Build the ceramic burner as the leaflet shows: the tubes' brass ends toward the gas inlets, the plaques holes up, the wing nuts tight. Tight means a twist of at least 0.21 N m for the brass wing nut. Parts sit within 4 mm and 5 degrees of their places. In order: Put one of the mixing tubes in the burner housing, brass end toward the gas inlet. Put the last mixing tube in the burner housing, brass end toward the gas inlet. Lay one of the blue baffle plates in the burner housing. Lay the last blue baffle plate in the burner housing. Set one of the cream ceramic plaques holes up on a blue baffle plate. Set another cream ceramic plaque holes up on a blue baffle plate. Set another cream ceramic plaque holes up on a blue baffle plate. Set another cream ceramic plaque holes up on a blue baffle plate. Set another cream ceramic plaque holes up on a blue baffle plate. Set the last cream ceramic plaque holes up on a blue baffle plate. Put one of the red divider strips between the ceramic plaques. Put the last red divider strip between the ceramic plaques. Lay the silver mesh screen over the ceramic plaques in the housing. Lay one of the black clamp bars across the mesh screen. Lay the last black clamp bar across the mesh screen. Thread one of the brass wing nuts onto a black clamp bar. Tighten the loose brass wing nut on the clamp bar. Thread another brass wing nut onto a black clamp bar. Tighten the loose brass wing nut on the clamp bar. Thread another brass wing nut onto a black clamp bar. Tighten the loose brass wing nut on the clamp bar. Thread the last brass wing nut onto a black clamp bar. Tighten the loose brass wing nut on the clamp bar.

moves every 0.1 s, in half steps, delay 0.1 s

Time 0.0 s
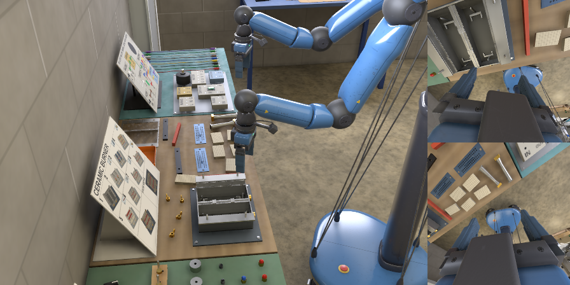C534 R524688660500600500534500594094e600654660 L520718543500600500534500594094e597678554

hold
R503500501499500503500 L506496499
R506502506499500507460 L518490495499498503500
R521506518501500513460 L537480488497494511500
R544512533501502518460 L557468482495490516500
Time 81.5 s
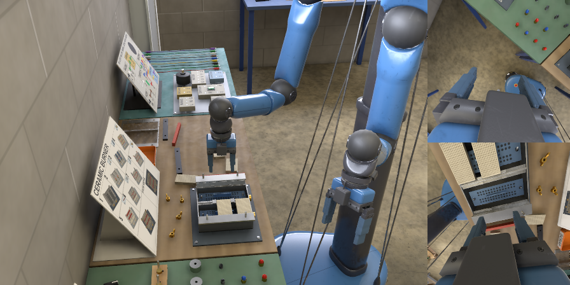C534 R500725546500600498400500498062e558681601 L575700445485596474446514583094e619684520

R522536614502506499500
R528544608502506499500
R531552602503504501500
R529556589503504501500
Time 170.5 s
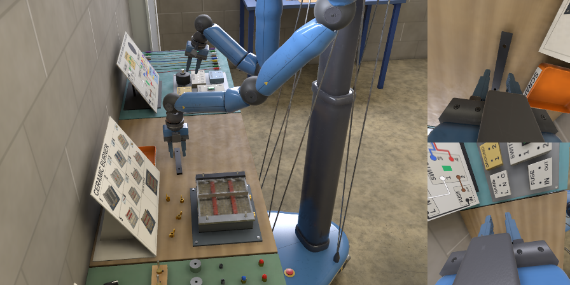C534 R470700694474595515597526499029e547684653 L457748598501600500401501487038e529665573

R514500542500510500500
R505500522500504500500
hold
L500500500
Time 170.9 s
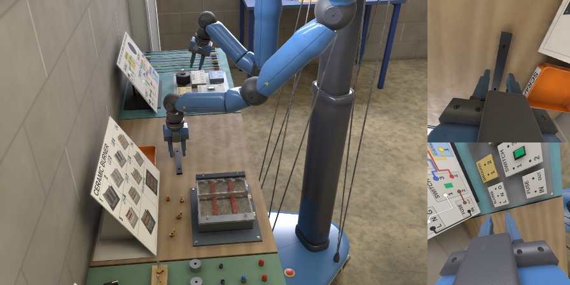C534 R473700702475595516596527493029e545684654 L457748598500600500401500487038e529666573

hold
hold
L500508500
L501518497
L499524498500498500500
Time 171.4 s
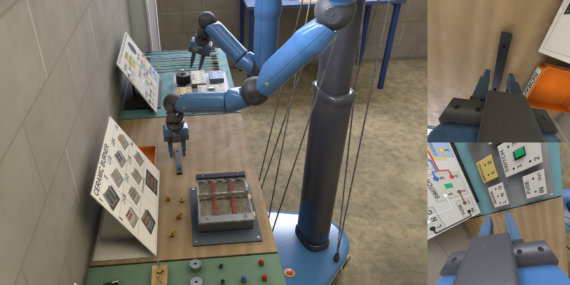C534 R473700702475595516596526493029e545684654 L457748598500600500401500487038e529665573

L499528498
L499522498
L500514500
hold
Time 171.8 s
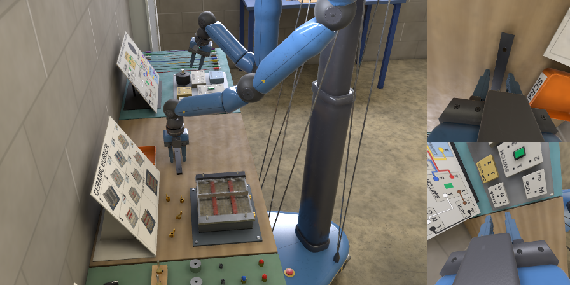C534 R473700702475595516596526493029e545684654 L457754597500600500401500487038e526663574

hold
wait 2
L500500500500500500462
hold
hold
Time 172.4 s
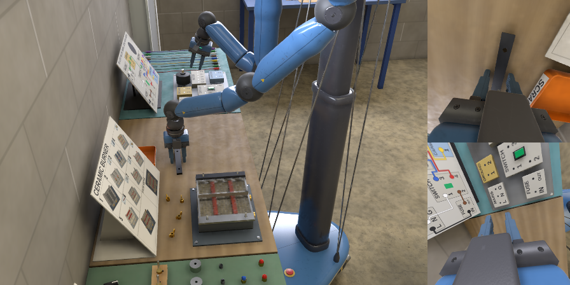C534 R473700702475595516596526493029e545684654 L457755598500600500401500487038e525662574

hold
hold
hold
hold
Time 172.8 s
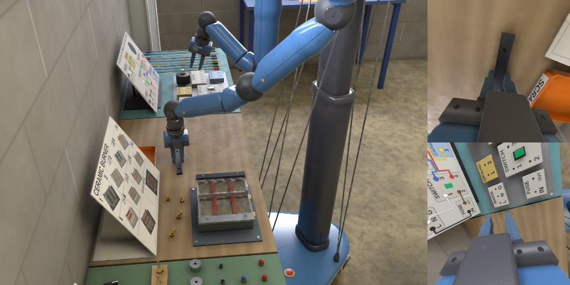C534 R473700702475595516596526493029e545684654 L457755598500600500401500487021e525662574

hold
L500490500
L500476500500502500500
L503458485500508500500
L508438457500518500500
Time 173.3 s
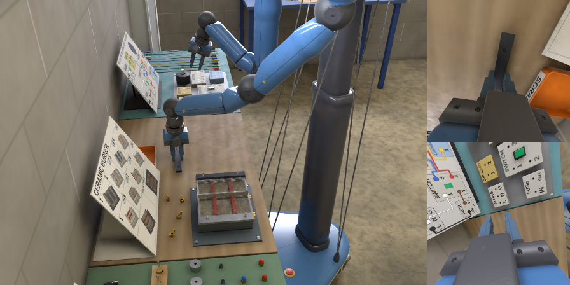C534 R473700702475595516596526493029e545684654 L457751597500600500401500488021e527664574

L515434428500528500500
L520442404500540500500
L524450391499548498500
L524456386499550498500
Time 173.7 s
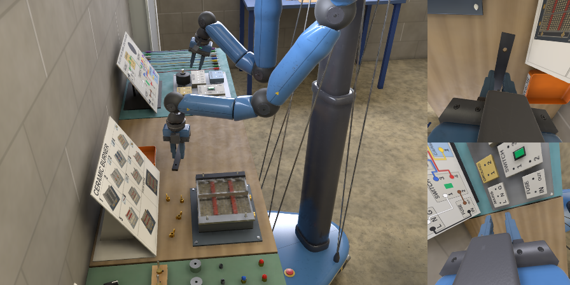C534 R473700702475595516596526493029e545684654 L461736577499600500402499518021e540674562

L524460386497550499500
L525462385497550499500
L532466386499550498500
L540470386500550500500
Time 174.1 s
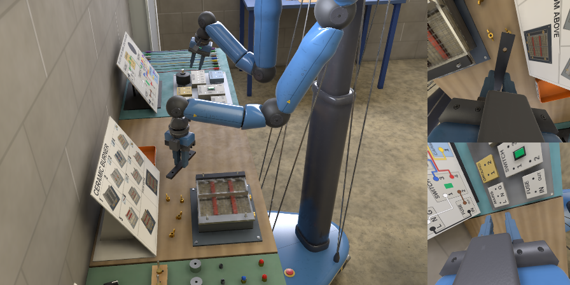C534 R473700702475595516596526493029e545684654 L465729555499600500413499549021e545677556

L547474387500550500500
L554480387499550498500
L561484392497548499500
L569490398497548499500
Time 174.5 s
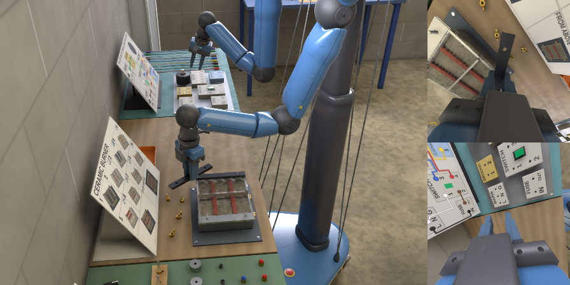C534 R473700702475595516596526493029e545684654 L476723530499600501437499578021e552679549

L575496401499550498500
L579502403499550498500
L577508409497548499500
L572518416497544499500
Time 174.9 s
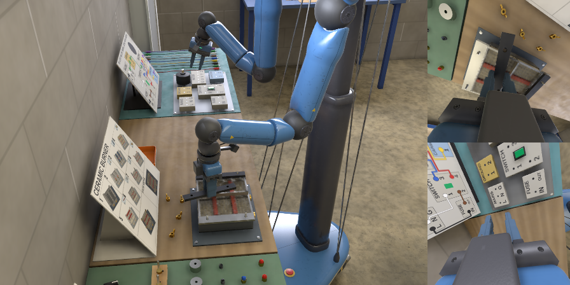C534 R473700702475595516596526493029e545684654 L493723508499600501470499595021e561681545

L554522438499532498500
L531524465499520498500
R500500500 L514520483
L506512494500504500500
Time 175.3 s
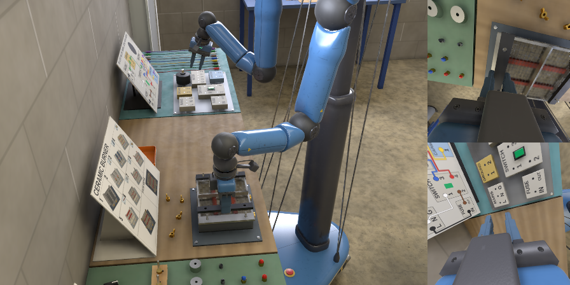C534 R473700702475595516596526493029e545684654 L503727497500600500491500600021e566682543

hold
hold
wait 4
L500500500
L501502497
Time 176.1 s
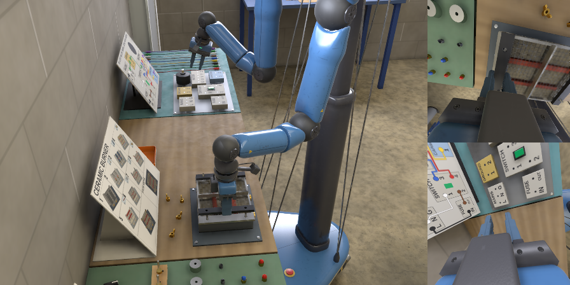C534 R473700702475595516596526493029e545684654 L503729497500600500492500600021e567682543

L501506497498500501500
L502508499
L501510502
L500510500
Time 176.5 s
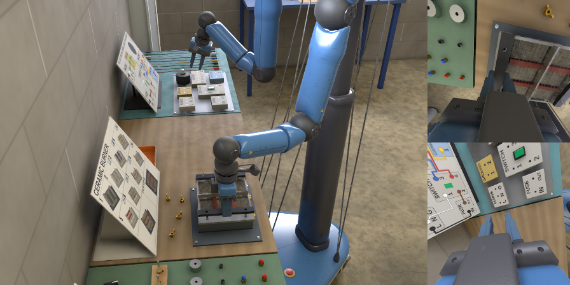C534 R473700702475595516596526493029e545684654 L503730496499600500492500600021e567683544

L500508500
L500508500
L500510500
L500510500
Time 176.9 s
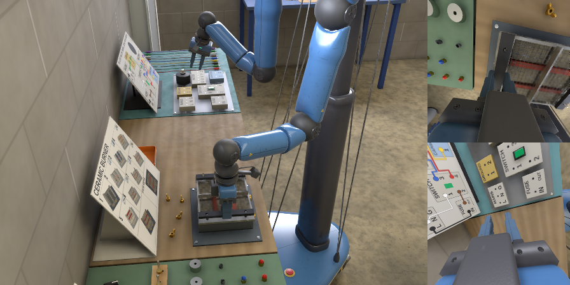C534 R473700702475595516596526493029e545684654 L503732496500600500492500600021e567683544

L500508500
L501508502
L501508502
L500506500
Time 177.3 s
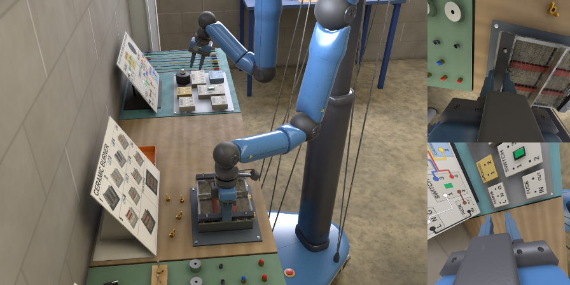C534 R473700702475595516596526493029e545684654 L503734496499600500492500600021e567683544

hold
L500500500500500500500
L500500500500500500510
L500500500500500500508
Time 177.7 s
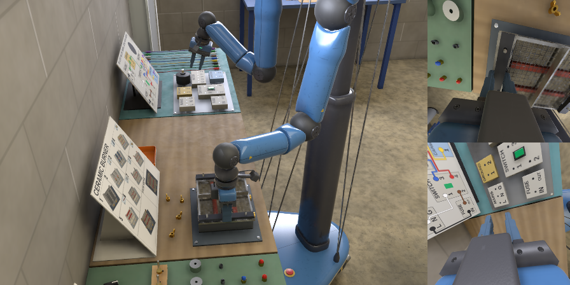C534 R473700702475595516596526493029e545684654 L503735496500600500492500600021e567683544

hold
hold
hold
hold
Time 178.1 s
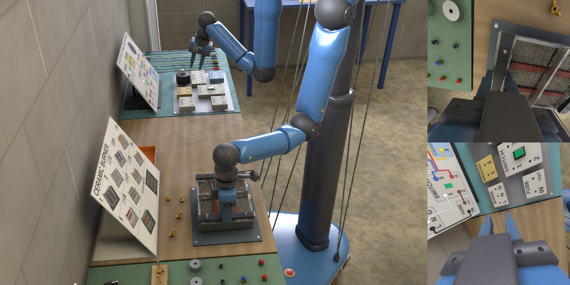C534 R473700702475595516596526493029e545684654 L503735496500600500492500600029e567683544

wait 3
L500488500
L498470501500502500500
L491446505500510500500
L477432513500520500500
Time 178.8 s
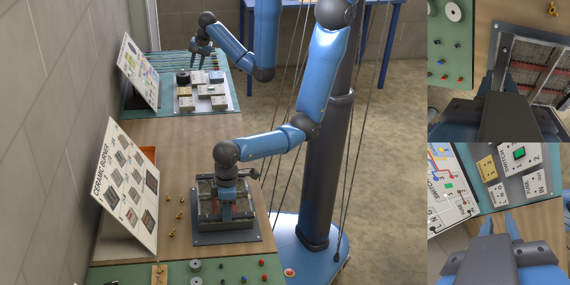C534 R473700702475595516596526493029e545684654 L503732496500600500493500600029e567683544

L449442531500532500500
L422462546500542500500
L411486554502548499500
L410504560502550499500
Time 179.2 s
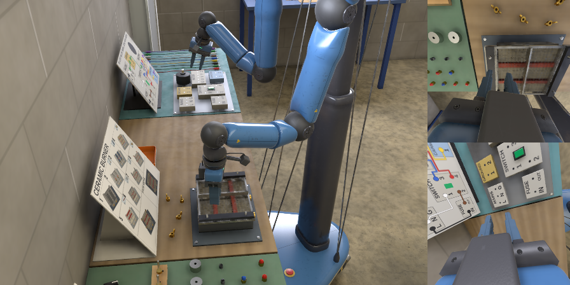C534 R473700702475595516596527493029e545684654 L492720503499600499516501599029e560681542

L414518564500550500500
L419526568500550500500
L424536570501548502500
L430544571501548502500
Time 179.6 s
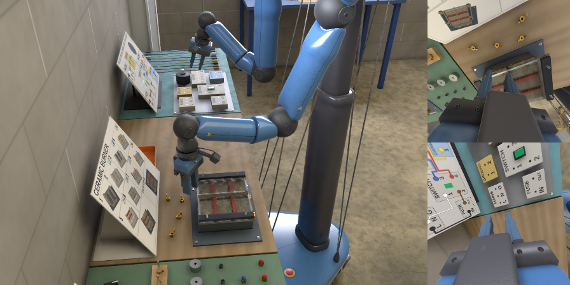C534 R473700702475595516596526493029e545684654 L473723517501600500552500585029e547677543

L436552570501548502500
L439556568501548502500
L448558559501544502500
L459556546501538502500
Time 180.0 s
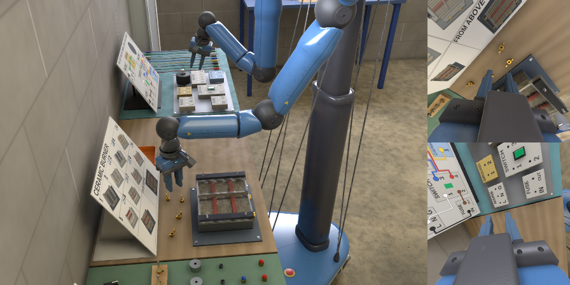C534 R473700702475595516596526493029e545684654 L458734533501600500580499560029e537672547

L477546529501526502500
L491532512499512503500
L497518504499504503500
hold
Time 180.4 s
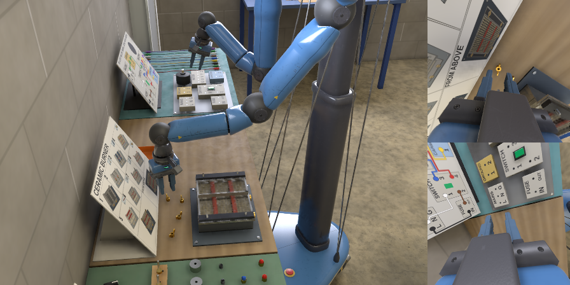C534 R473700702475595516596526493029e545684654 L452745540500600500591500542029e530668549

hold
hold
hold
L502512499
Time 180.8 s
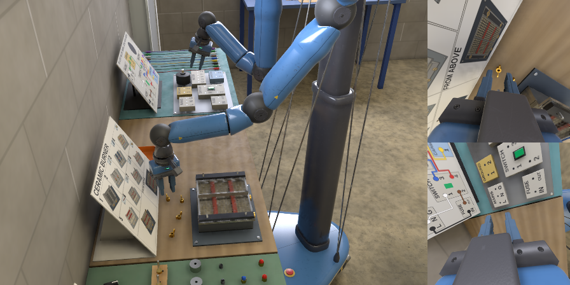C534 R473700702475595516596526493029e545684654 L452745540500600500591500542029e530668549

L502524499502500499500
L501532497
L499534498
L500528500
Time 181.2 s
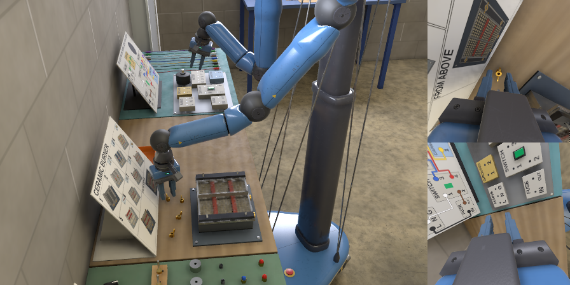C534 R473700702475595516596526493029e545684654 L452752540500600501591499542029e527666548

L498516501
L501508502
hold
hold
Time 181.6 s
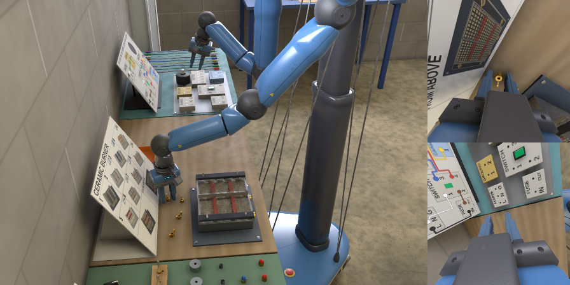C534 R473700702475595516596526493029e545684654 L452755540500600501591500542029e525664548

hold
L500500500500500500471
hold
hold
hold
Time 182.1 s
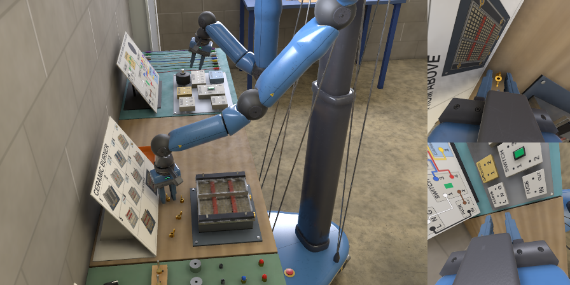C534 R473700702475595516596526493029e545684654 L452755540500600501591500542028e525665548

hold
hold
L500496500
L500486500
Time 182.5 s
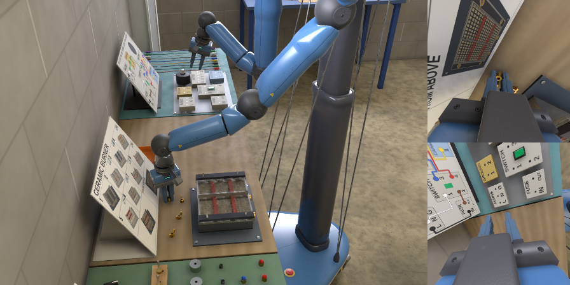C534 R473700702475595516596526493029e545684654 L452755540500600501591500542013e525665548

L502474499
L513452502500496500500
L526432506500492500500
L547428510499486498500
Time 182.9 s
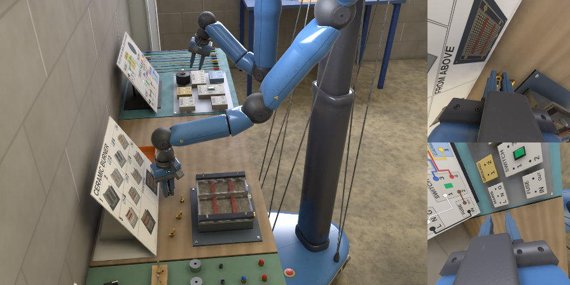C534 R473700702475595516596526493029e545684654 L454746540500600500590500544013e530668549

L564430512499480498500
L577432514500478500500
L583432518502476499500
L584442519501476497500
